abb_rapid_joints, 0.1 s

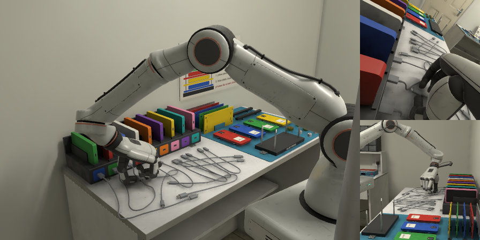R joints -38 54 74 -60 101 120, 596 253 -1, 7 -7 -100, -18 -98 6, 9, tips 25 45 154, 25 88 157, 9 62 104, -14 57 89, -31 56 82. Torso joints 518. Base. Camera -317 684 572, 79 -51 -34, -55 -84 -2
MoveAbsJ [-37.9,53.6,73.6,-59.9,100.7,119.7], vmax, fine, tool0;
g_MoveTo 9.1;
Set_thumb [25.2,44.6,154.2];
Set_index [24.9,88.3,156.8];
Set_middle [9.0,61.6,103.5];
Set_ring [-13.9,57.2,88.6];
Set_little [-30.6,55.6,81.7];
Set_torso [518.4];
Set_base [0.0,0.0,0.0];

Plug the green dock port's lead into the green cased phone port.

MoveAbsJ [-37.9,53.6,73.6,-59.9,100.7,119.6], vmax, fine, tool0;
g_MoveTo 8.7;
Set_thumb [25.1,44.7,154.2];
Set_index [24.6,88.6,156.8];
Set_middle [9.0,61.6,105.5];
Set_ring [-13.9,57.2,91.6];
Set_little [-29.9,55.6,83.9];
